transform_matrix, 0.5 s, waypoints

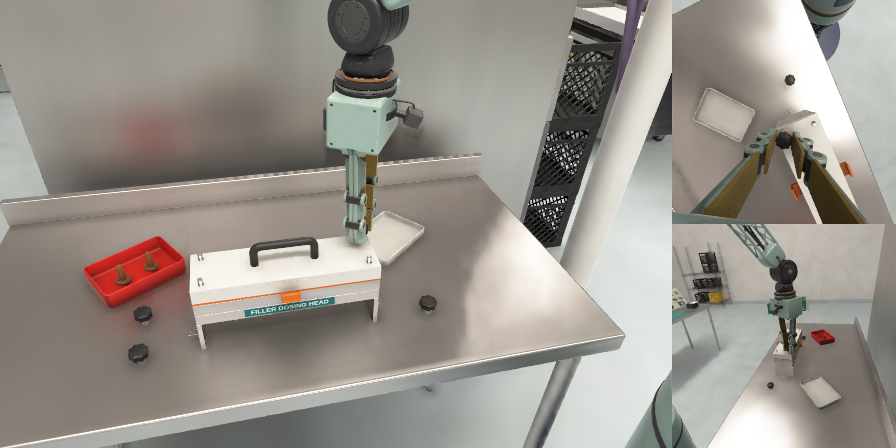R 468 -446 1013, 0 0 -100, 54 84 0, 30. Base. Camera 674 234 1505, -19 -80 -57, -97 23 1
matrix: -0.839 0.544 -0.001 0.468 0.544 0.839 0.001 -0.446 0.001 0.000 -1.000 1.013; gripper: 0.030
base: 0.000 0.000 0.000

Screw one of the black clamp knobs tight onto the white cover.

matrix: -0.956 0.292 -0.001 0.468 0.292 0.956 0.001 -0.446 0.001 0.000 -1.000 1.013; gripper: 0.045
